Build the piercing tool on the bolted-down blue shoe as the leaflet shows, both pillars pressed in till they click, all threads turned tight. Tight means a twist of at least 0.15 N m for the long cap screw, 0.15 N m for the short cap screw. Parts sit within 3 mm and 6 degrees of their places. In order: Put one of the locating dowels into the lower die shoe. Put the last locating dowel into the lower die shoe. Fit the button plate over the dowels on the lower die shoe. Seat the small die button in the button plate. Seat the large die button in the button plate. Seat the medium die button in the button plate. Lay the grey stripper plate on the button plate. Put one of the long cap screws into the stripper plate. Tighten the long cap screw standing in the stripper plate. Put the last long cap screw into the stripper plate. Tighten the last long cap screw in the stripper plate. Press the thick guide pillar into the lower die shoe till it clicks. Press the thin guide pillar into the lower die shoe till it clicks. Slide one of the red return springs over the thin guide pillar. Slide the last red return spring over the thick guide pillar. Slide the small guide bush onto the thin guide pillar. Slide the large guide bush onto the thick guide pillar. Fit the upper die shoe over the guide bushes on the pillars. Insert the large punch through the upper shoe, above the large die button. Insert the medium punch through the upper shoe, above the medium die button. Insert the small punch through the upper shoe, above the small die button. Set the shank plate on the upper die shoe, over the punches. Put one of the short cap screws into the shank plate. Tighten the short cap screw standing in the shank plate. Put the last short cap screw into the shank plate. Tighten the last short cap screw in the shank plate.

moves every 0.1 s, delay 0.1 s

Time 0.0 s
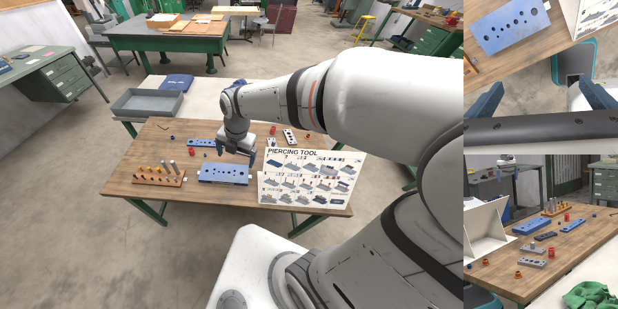C552 R506612331500600501591501458110e545514256

hold
R495503501
R488509503501498500500
R477517505501497499500
R467525507501496499500
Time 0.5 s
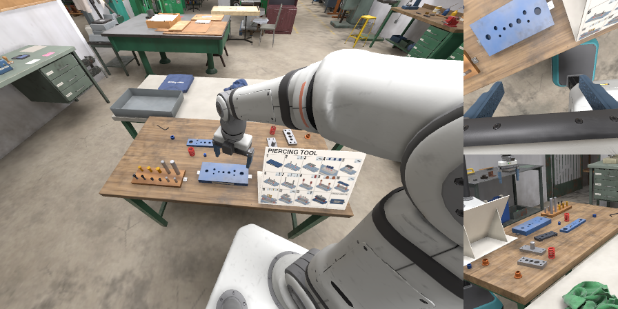C552 R501616332500600502591501460110e542515260

R461530510502495499500
R459531510502494500500
R458531510502494500500
R458531510502495500500
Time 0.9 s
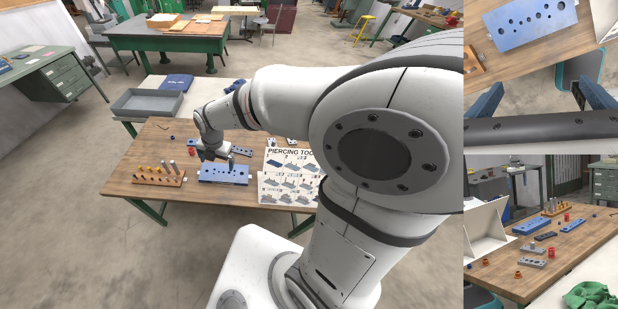C552 R484629336501600504594500467110e530520272

R457532510502495500500
R458532510502495500500
R458531510503494500500
R458531510503494500500
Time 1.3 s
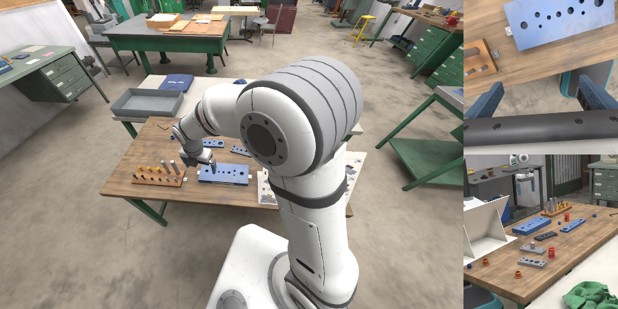C552 R466643340502600507597500475110e515528282

R457531510502495500500
R458531510502495500500
R458532510502494500500
R458531510503494500500
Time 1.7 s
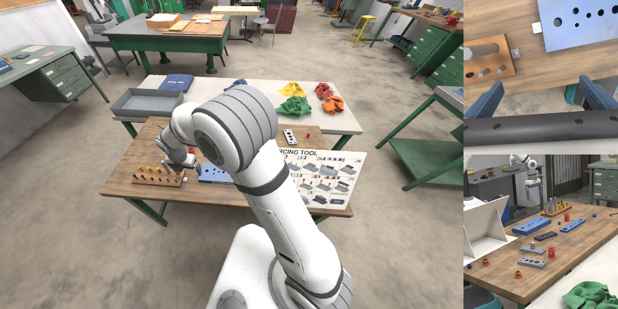C552 R447657344502599510598500483110e500541290

R459530510503495500500
R461529509502495500500
R469523507501496500500
R479515505501497501500
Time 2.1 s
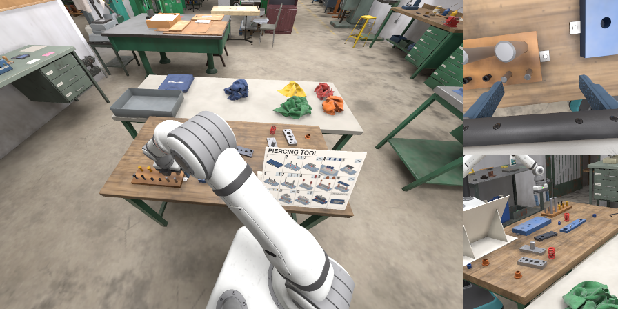C552 R431669348502599513599499490110e488555294

R489507503
hold
hold
hold
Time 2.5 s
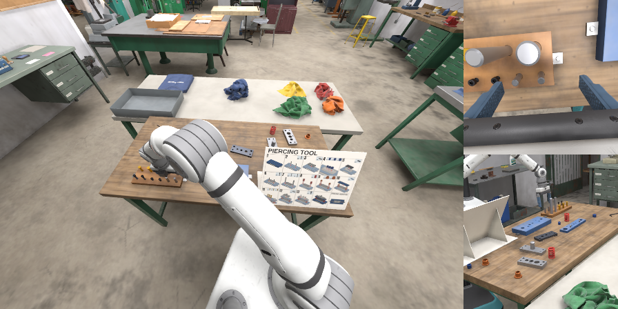C552 R428671349501599513600500491110e486557295

R500500500
R500500500500500500460
R500500500500500500460
R500499500500500500460
R500500500500500500460
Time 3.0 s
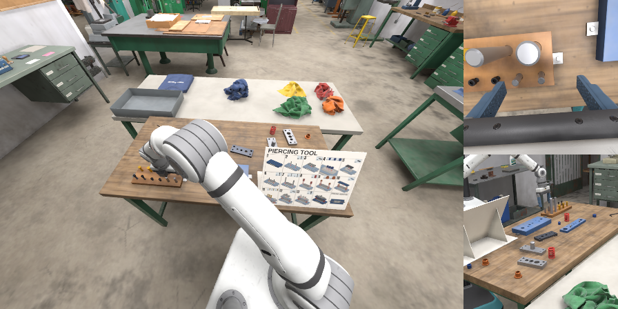C552 R428671349501599513600500491094e486557295

R500500500500500500460
R500500500500500500460
R500499500500500500460
R500500500500500500466
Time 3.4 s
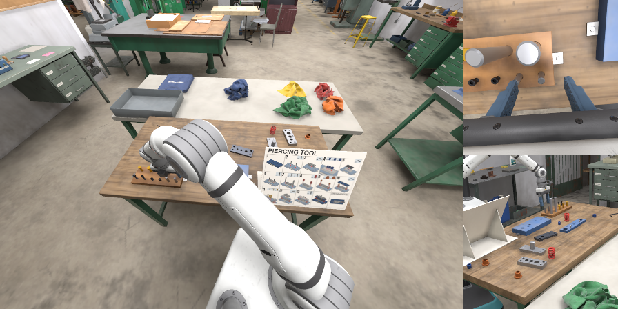C552 R428671349501599513600500491058e486557295

hold
hold
hold
hold
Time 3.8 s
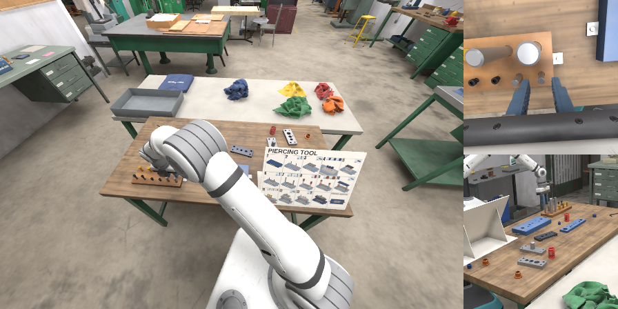C552 R428671349501599513600500491028e486557295

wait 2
R500505499
R500510498
R500514498
R501514498
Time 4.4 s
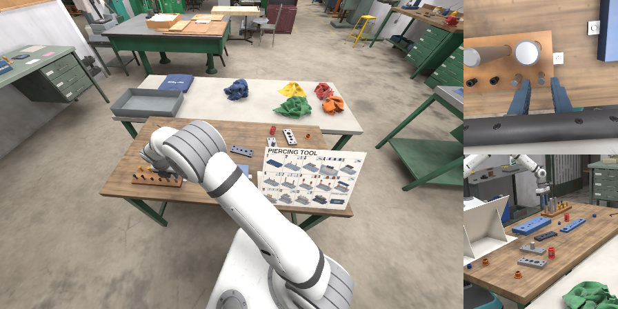C552 R428674348501599513600500491028e485559295

R501513499
R500509500
R500505500
hold
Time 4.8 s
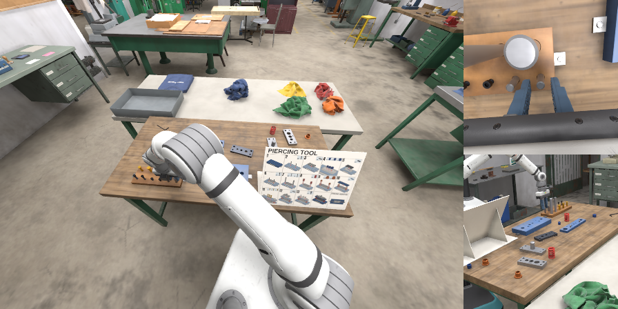C552 R428678348501599513600500491028e484561296

hold
R500500500501500500472
hold
hold
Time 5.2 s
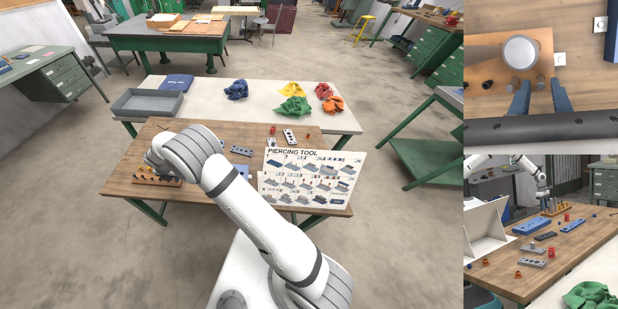C552 R428679348501599514600500491023e484561296

hold
hold
hold
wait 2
R500490500
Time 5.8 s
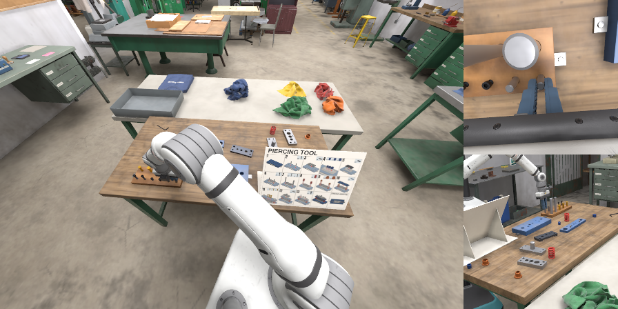C552 R428679348501599514600500491010e484561296

R502480501
R510471503
R520470507
R533477513
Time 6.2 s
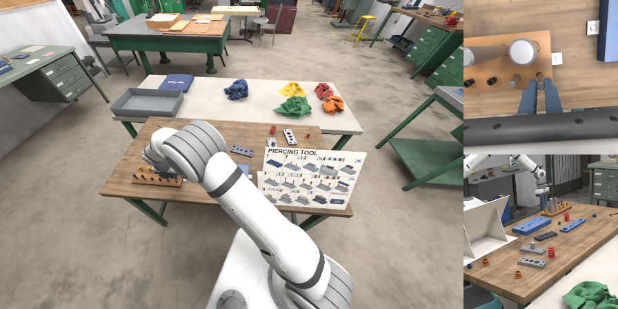C552 R431670349501599514600501491010e489554295

R545486518
R551494520
R553497519
R552500519
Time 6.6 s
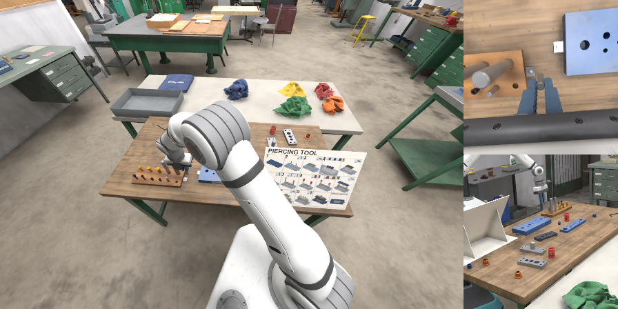C552 R450665356501599514600501491010e500546298

R551501519
R549504519499500499500
R545507517
R531510511
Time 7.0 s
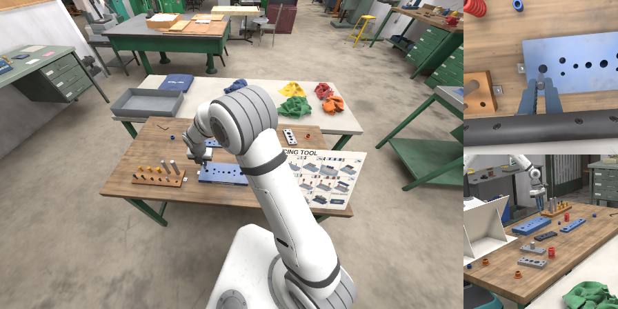C552 R472666365501599514600500491010e511544303

R516511506
R506507502
hold
hold
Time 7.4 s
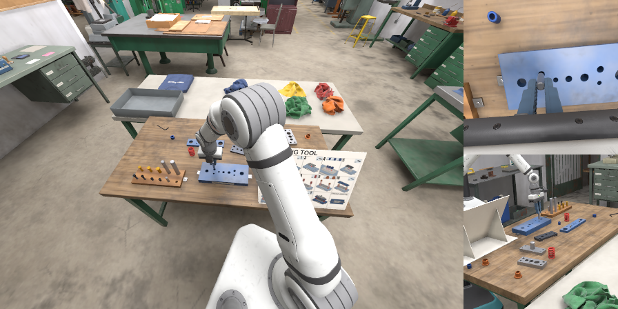C552 R479670367502599514600500491010e512545305

hold
hold
hold
R500501499
R500504499
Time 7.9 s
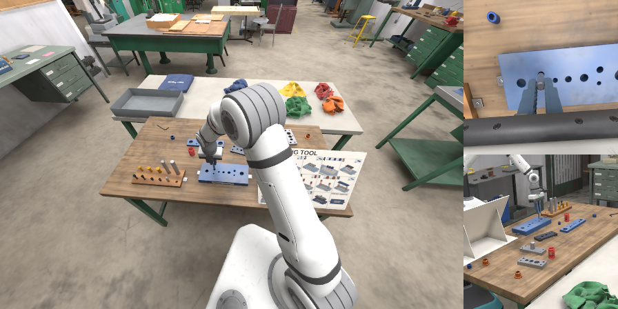C552 R478670367502599514600500491010e512545305

R500505499
R500505499
R500505499
R500506500
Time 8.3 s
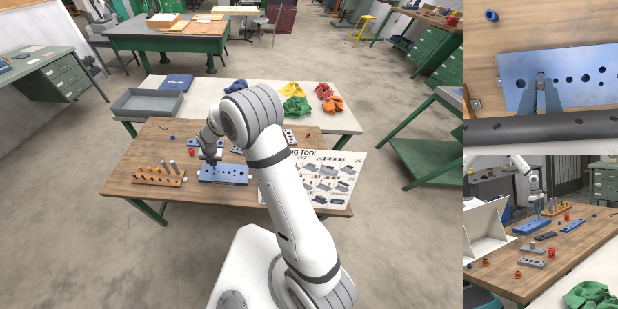C552 R478672367502599514600500491010e511546306

R500506500
R500506500
R500506500
R500508500
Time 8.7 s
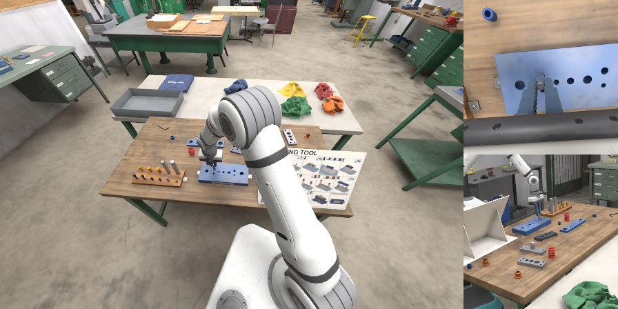C552 R478674367502599514600500491010e511547307

R500509500
R500511499
R500512500
R500514500
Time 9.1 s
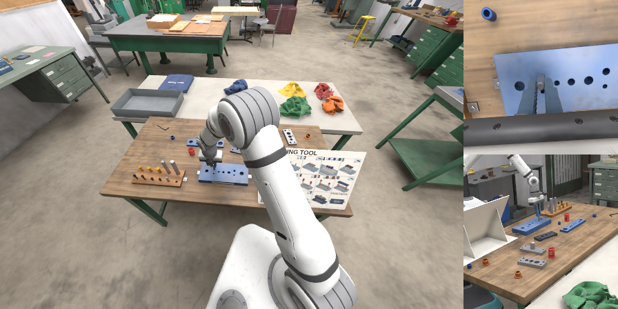C552 R478675367502599514600500491010e510548308

R500500501500500500500
R500499500
hold
hold
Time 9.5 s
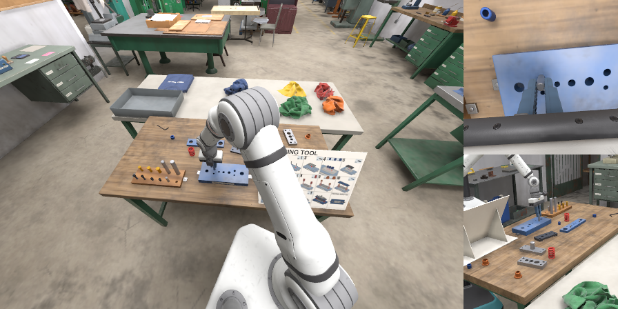C552 R478675367502599514600500491010e510548307

hold
hold
R500498499500500500511
hold
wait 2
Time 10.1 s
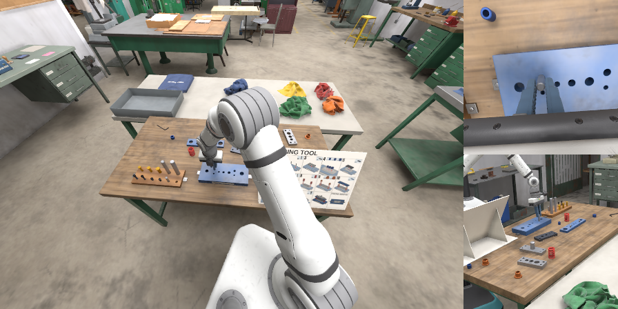C552 R478675367502599514600500491021e510547307

R500500500499500501500
R501496500495500501500
R501491500492500501500
R500490500491500501500
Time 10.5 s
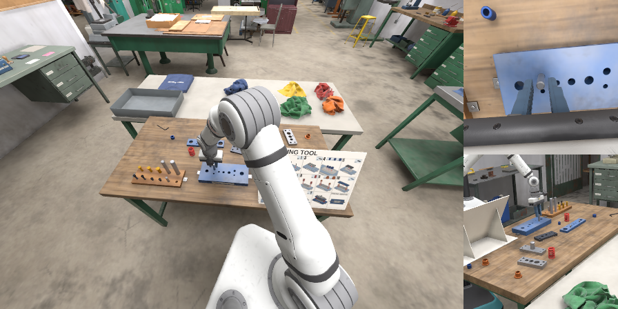C552 R478674367501600510600500491021e512547308

R499491500491500501500
R500494500
R500498500498500500500
hold
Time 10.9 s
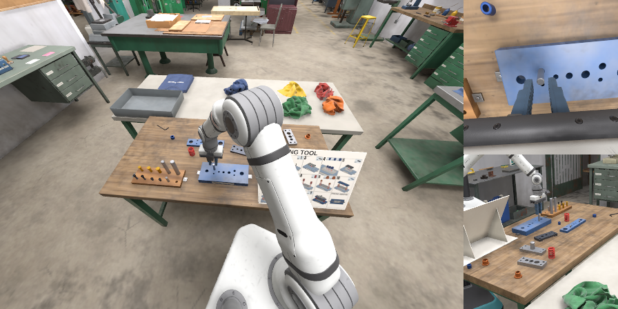C552 R478671367500600500600500491021e513548309

R500500500500500500479
hold
hold
hold
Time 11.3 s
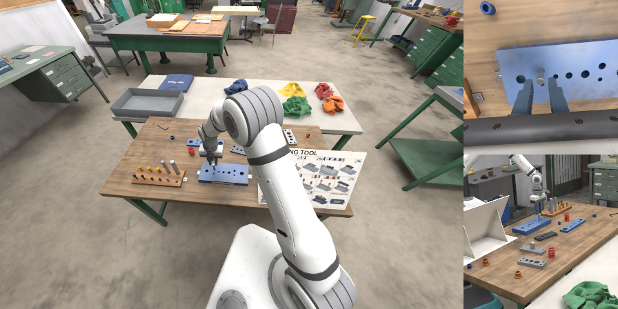C552 R478671367500600500600500491014e513548309

hold
hold
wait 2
R500501499
R500503499
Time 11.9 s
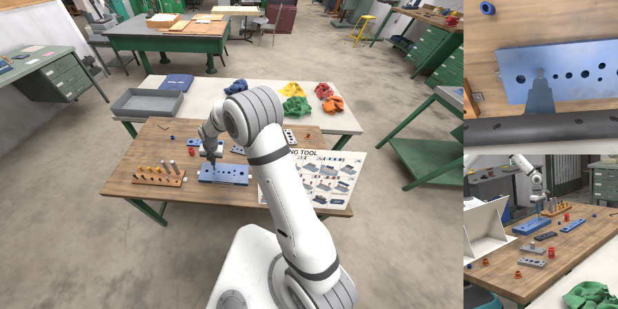C552 R478671367500600500600500491000e513548309

R500505500
R500506500
R500506500
R500508500
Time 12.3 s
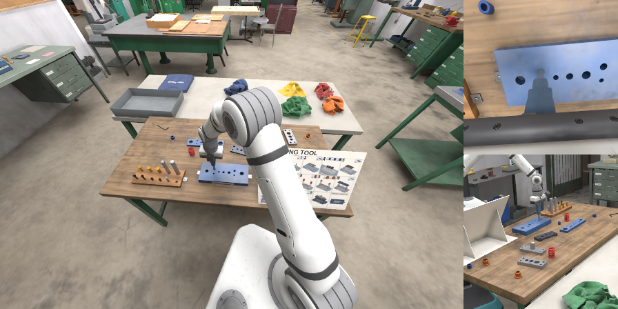C552 R478672367500600500600500491000e512549310

R500510500
R500513500
R500515499
R500516499
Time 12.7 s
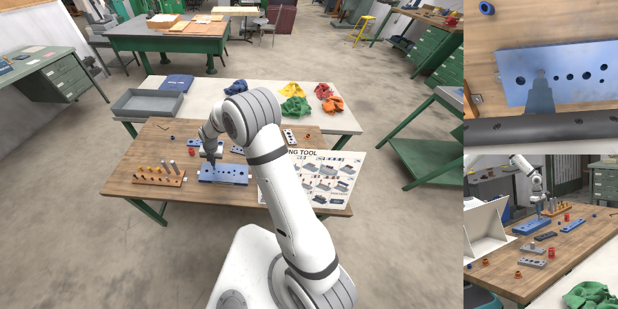C552 R478673368499600501600501491000e512550311

R500516499
R500517499
R500516499
hold
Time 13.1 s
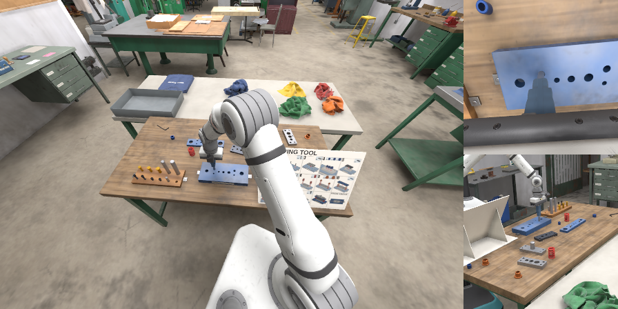C552 R478675367500600501600500491000e511551311

hold
hold
R500501500
R499491498
R490478491501500500500
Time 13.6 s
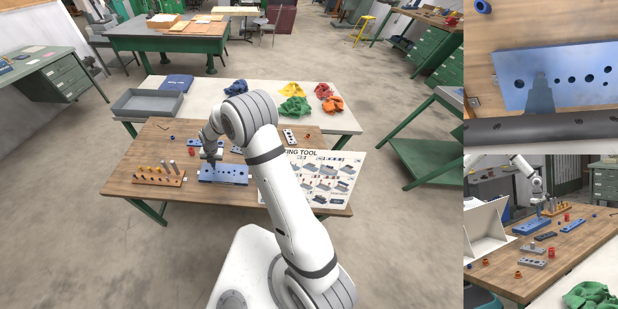C552 R478675367500600500600500491000e512550310

R480471481502500500500
R469480472503500500500
R462493468503500499528
R457501470503500499500
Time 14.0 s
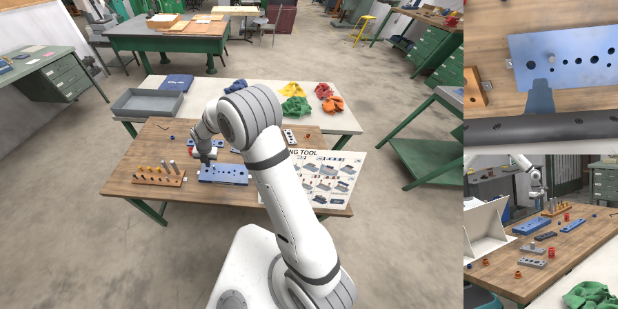C552 R468666358500600503600500491000e507544300

R453504475503500500500
R450505483503500500500
R448505490503500500500
R447505495503500500500
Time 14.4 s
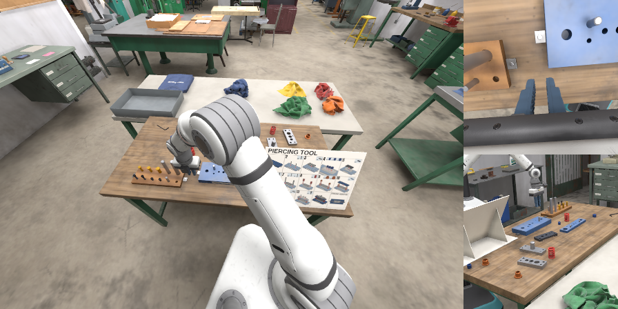C552 R448668348501600508600500491024e495549295

R447505499503500500500
R449505502503500500500
R453505504503500500500
R465503504
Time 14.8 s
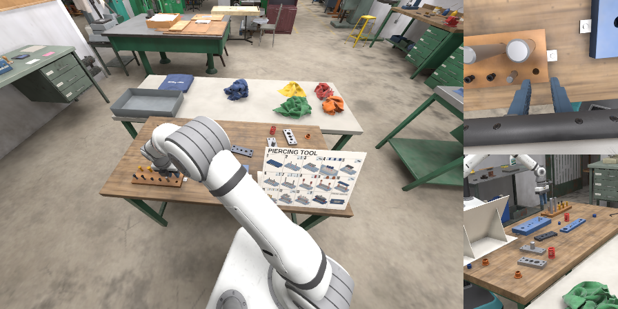C552 R425670348502599512600499491028e483560295

R479501503501500501500
R491500501
R497500500
hold
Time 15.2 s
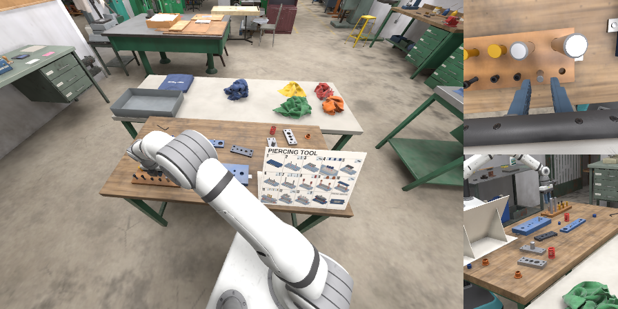C552 R417670349501599514600500491028e481564295

hold
R500506500
R500512500
R500516500
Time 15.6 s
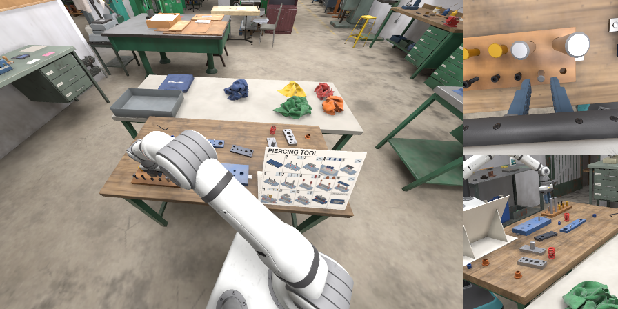C552 R417672349501599513600500491028e480565295

R500515500
R500513500
R500510500
R500505500
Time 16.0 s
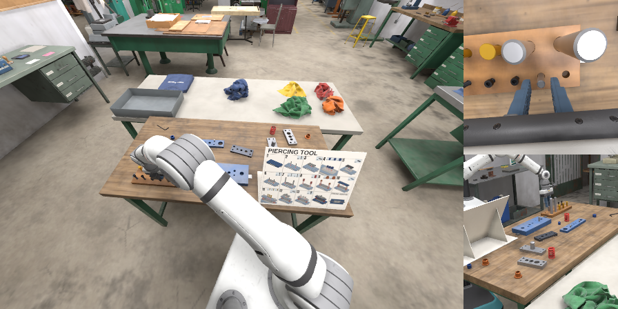C552 R417678349501599513600500491028e479569296

hold
hold
R500500500500500500472
hold
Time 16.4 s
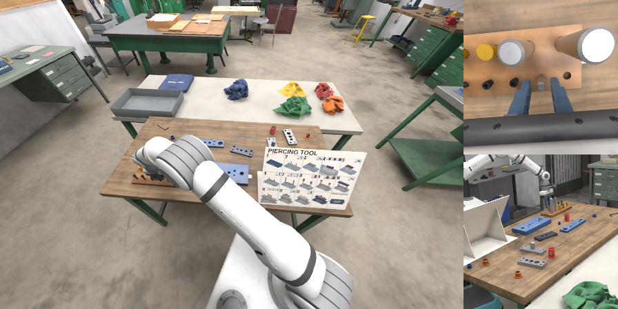C552 R417679349501599514600500491028e479569296

hold
hold
hold
hold
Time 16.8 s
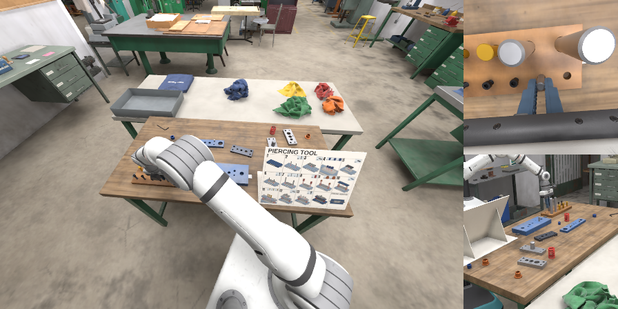C552 R417679349501599514600500491010e479569296

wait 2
R500490500
R502480500
R511471502
R522470504
